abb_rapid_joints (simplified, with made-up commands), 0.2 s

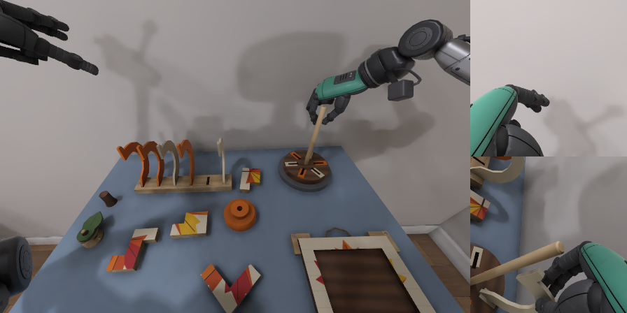R joints 95 39 -64 81 93 -69 -42, 651 -116 157, 25 -3 -97, 26 97 4, 5, tips 15 37 124, 23 57 125, 6 56 126, -10 43 56, -22 41 51. L joints 39 46 29 142 36 -95 73, 479 362 365, 81 -26 -53, -51 -76 -40, 96, tips 15 12 123, 23 -106 124, 6 -106 125, -10 -40 67, -21 -39 60. Torso joints 148. Base. Head 12 28. Camera 200 19 411, 72 18 -67, 20 -98 -5
T_ROB_R: MoveAbsJ [95.0,39.2,-63.6,80.8,92.5,-69.1,-42.0], v10, fine, tool0;
T_ROB_R: g_MoveTo 5.3;
T_ROB_R: Set_thumb [15.0,36.7,124.3];
T_ROB_R: Set_index [22.9,57.5,125.4];
T_ROB_R: Set_middle [5.7,56.5,125.7];
T_ROB_R: Set_ring [-10.1,43.0,56.1];
T_ROB_R: Set_little [-21.7,41.5,50.9];
T_ROB_L: MoveAbsJ [39.4,46.2,28.5,142.1,35.7,-95.1,73.2], v10, fine, tool0;
T_ROB_L: g_MoveTo 96.0;
T_ROB_L: Set_thumb [15.1,12.3,123.0];
T_ROB_L: Set_index [23.3,-105.5,124.3];
T_ROB_L: Set_middle [5.9,-106.2,125.3];
T_ROB_L: Set_ring [-9.6,-39.8,66.6];
T_ROB_L: Set_little [-21.4,-39.0,59.6];
Set_torso [148.0];
Set_base [0.0,0.0,0.0];
Set_head [12.0,28.1];

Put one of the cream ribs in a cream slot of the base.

T_ROB_R: MoveAbsJ [95.3,39.1,-63.4,80.5,92.6,-69.4,-42.0], v20, fine, tool0;
T_ROB_R: g_MoveTo 19.0;
T_ROB_R: Set_thumb [15.0,28.7,124.3];
T_ROB_R: Set_index [22.9,64.5,125.4];
T_ROB_R: Set_middle [5.7,64.5,125.7];
T_ROB_R: Set_ring [-10.1,43.0,59.1];
T_ROB_R: Set_little [-20.7,39.5,54.0];
T_ROB_L: Set_thumb [15.0,12.0,123.1];
T_ROB_L: Set_index [22.6,-105.7,124.2];
T_ROB_L: Set_middle [5.5,-106.2,125.3];
T_ROB_L: Set_ring [-9.7,-39.9,66.6];
T_ROB_L: Set_little [-21.0,-38.7,59.8];
Set_base [-0.2,0.1,0.0];
